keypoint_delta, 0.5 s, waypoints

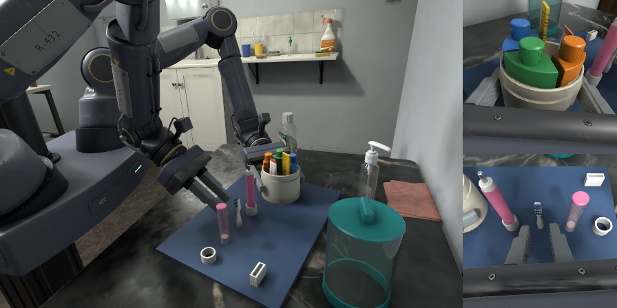R -45 304 461, 70 63 -34, -44 0 -90, 25. L 90 323 551, 25 26 -93, -97 0 -26, 89. Base. Camera 365, -3 41 91, 100 8 0

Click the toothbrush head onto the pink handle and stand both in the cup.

R514514492501500501501500501 L500500500508500501493500498 B500500500
